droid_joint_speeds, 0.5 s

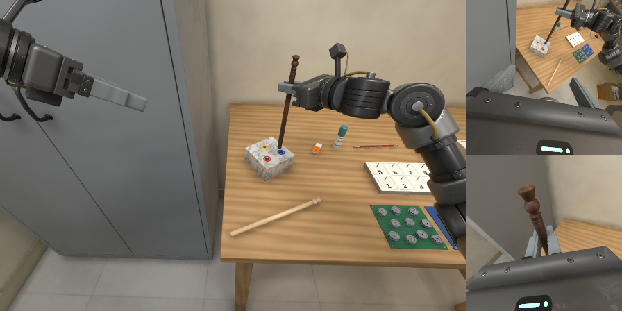R joints 66 18 -39 91 -50 -27 -108, 707 -4 292, 64 72 -26, 75 -67 0, 13. L joints 123 71 -70 138 -68 20 -35, 422 264 385, 55 -55 -63, -58 -79 18, 110. Torso joints 641. Camera 131 17 562, 71 15 -68, 21 -98 0

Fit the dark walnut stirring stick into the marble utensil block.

[-0.06, 0.02, -0.01, -0.02, 0.07, 0.02, -0.07, 1.00, 0.00, 0.00, 0.00, 0.00, 0.00, 0.00, 0.00, 0.00, 0.000]
